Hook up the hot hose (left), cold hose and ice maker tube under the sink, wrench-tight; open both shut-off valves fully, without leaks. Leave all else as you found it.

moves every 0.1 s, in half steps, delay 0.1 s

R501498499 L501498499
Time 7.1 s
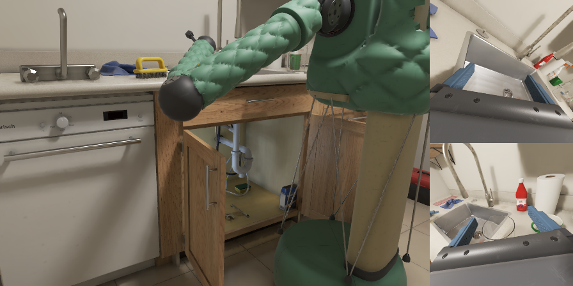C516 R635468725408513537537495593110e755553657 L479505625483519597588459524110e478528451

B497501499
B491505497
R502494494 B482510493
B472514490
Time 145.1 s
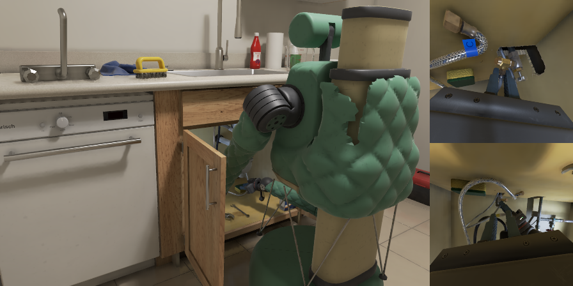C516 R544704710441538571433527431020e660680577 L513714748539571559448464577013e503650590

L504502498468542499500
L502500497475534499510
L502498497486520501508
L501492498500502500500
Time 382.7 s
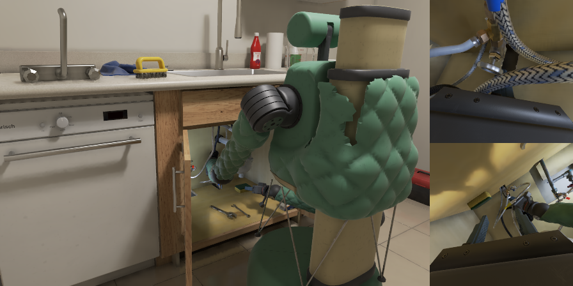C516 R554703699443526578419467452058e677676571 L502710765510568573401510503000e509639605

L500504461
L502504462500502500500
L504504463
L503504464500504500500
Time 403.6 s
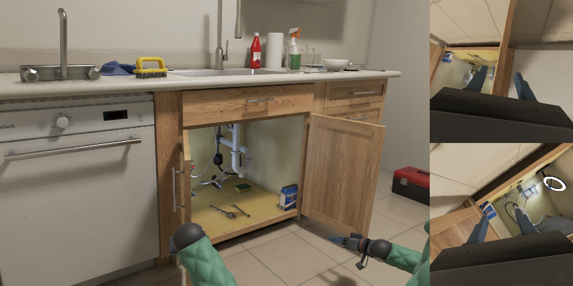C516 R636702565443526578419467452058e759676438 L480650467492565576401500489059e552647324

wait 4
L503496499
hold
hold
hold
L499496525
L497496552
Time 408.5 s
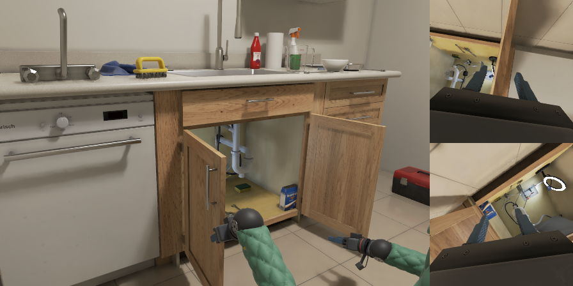C516 R636702565443526578419467451058e759676438 L507650483469565570408500460060e571665342

L528496438e536494440
L527496439e539492444
L522498448
L514496464
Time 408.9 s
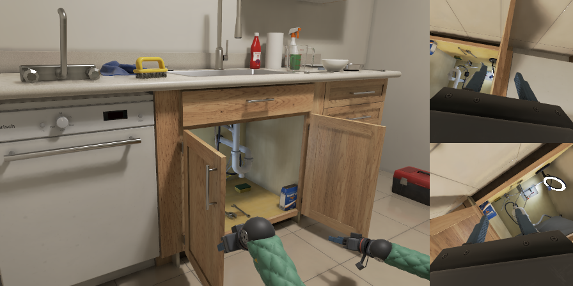C516 R636702565443526578419467451058e759676438 L512650471469564570408500460060e579663329

L510498480
L505498491
hold
hold
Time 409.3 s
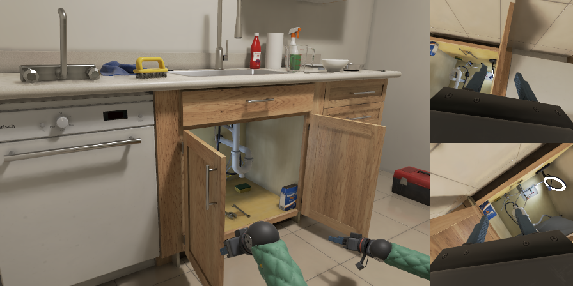C516 R636702565443526578419467452058e759676438 L514650467470564570408500460060e582662324

hold
hold
hold
hold
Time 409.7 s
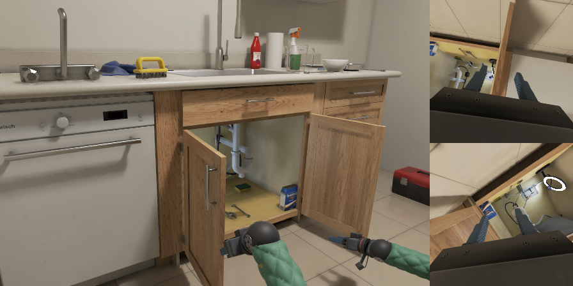C516 R636702565443526578419467452058e759676438 L514650467469565570408500460060e582662324

hold
hold
hold
hold
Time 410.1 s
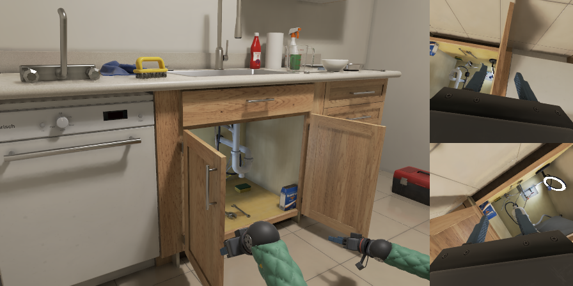C516 R636702565443526578419467452058e759676438 L514650467469565570408500460060e582662324

done
